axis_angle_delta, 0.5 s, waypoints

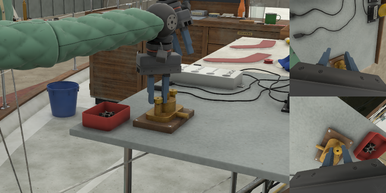R 744 -58 79, 0 0 -100, -82 -57 0, 26. L 751 188 164, 36 -4 -93, 78 -54 32, 44. Camera 1071 -1118 424, -31 90 -29, 94 33 2

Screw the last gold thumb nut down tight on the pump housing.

right position: 0.1 -0.1 0.0; rotation: 0.00 0.00 -1.00 47.5; gripper: 4.1
left position: -0.1 -0.1 0.1; rotation: -0.53 0.77 -0.36 0.1
